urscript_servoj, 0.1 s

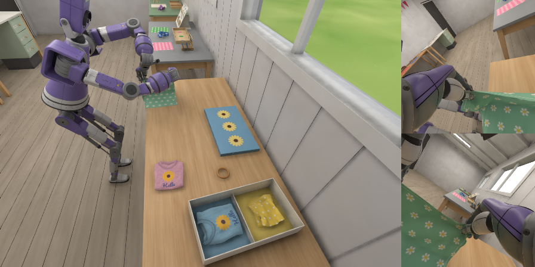R joints 83 7 -45 56 99 -65 -68, 580 111 141, 0 48 -88, 1 88 48, 0, tips 20 46 125, 21 58 127, 6 41 122, -13 47 122. L joints 127 18 -114 103 113 -101 -154, 386 100 143, 0 1 -100, 59 -80 -1, 0, tips 19 -49 124, 25 -57 127, 5 -46 125, -12 -47 122. Torso joints 433. Base. Camera 559 -1203 841, 14 70 -70, 99 -16 4
servoj([1.4418, 0.1191, -0.7922, 0.9702, 1.7277, -1.1348, -1.1815]) # right
rq_move(255) # right
set_thumb([0.020, 0.046, 0.125]) # right
set_index([0.021, 0.058, 0.127]) # right
set_middle([0.006, 0.041, 0.122]) # right
set_ring([-0.013, 0.047, 0.122]) # right
servoj([2.2126, 0.3209, -1.9926, 1.7937, 1.9660, -1.7700, -2.6916]) # left
rq_move(255) # left
set_thumb([0.019, -0.049, 0.124]) # left
set_index([0.025, -0.057, 0.127]) # left
set_middle([0.005, -0.046, 0.125]) # left
set_ring([-0.012, -0.047, 0.122]) # left
set_torso([0.433])
set_base([0.000, 0.000, 0.0000])

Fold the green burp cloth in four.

servoj([1.4450, 0.1437, -0.7828, 0.9534, 1.7406, -1.1818, -1.2112]) # right
rq_move(254) # right
set_thumb([0.019, 0.080, 0.108]) # right
set_index([0.020, 0.033, 0.116]) # right
set_middle([0.006, 0.038, 0.120]) # right
set_ring([-0.013, 0.048, 0.122]) # right
servoj([2.1860, 0.2622, -1.9728, 1.7415, 1.9694, -1.7706, -2.6855]) # left
rq_move(254) # left
set_thumb([0.019, -0.079, 0.108]) # left
set_index([0.019, -0.034, 0.117]) # left
set_middle([0.005, -0.037, 0.120]) # left
set_ring([-0.012, -0.048, 0.122]) # left
